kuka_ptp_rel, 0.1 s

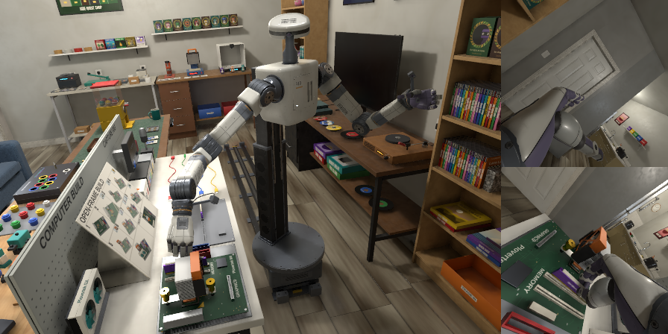R joints -16 56 43 60 54 -46 -21, 334 -850 74, 0 -24 -97, 85 -52 12, 0, tips 15 38 124, 23 53 125, 6 53 125, -10 43 56, -22 42 51. L joints 36 17 -17 99 87 -35 43, 622 32 432, -2 -98 17, -98 -1 -19, 96, tips 15 12 123, 21 -106 124, 4 -106 125, -13 -107 122, -28 -104 102. Torso joints 762. Base. Camera 1053 -1179 740, -68 59 -43, 68 73 -8

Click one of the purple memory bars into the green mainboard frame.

R: PTP_REL {A1 0.16, A2 0.08, A3 -0.21, A4 -0.12, A5 -0.13, A6 -0.05, A7 0.15}
R: GRIP(0.0)
L: PTP_REL {A1 0.02, A2 -0.02, A3 0.01, A4 -0.08, A5 0.06, A6 -0.02, A7 -0.08}
